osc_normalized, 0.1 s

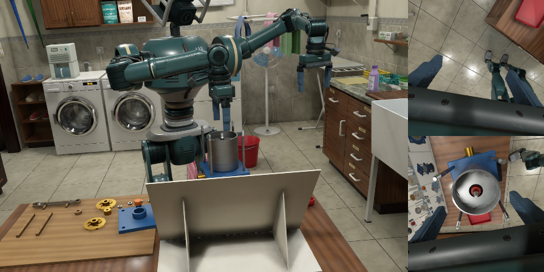R 481 -22 1126, 0 0 -100, -98 18 0, 110. L 395 406 1168, 0 0 -100, 0 -100 0, 110. Base. Camera 1488 -484 1463, -88 35 -33, 39 92 -6

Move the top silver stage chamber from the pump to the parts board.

[0.000, 0.001, -0.069, 0.000, 0.000, 0.000, -0.99, 0.000, 0.000, 0.000, 0.000, 0.000, 0.000, -1.00, 0.000, 0.000, 0.000]
